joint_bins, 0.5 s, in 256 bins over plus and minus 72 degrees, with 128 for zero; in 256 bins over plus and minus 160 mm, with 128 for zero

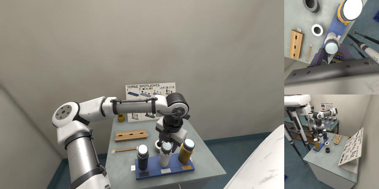R joints -13 102 68 134 -114 -96 -50, 412 -265 1073, 0 0 -100, -96 -27 0, 54. Torso joints 671. Base. Camera 249 -44 1486, 75 -42 -51, -49 -87 0

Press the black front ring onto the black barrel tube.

133 131 126 116 126 124 133 164 128 128 128 128
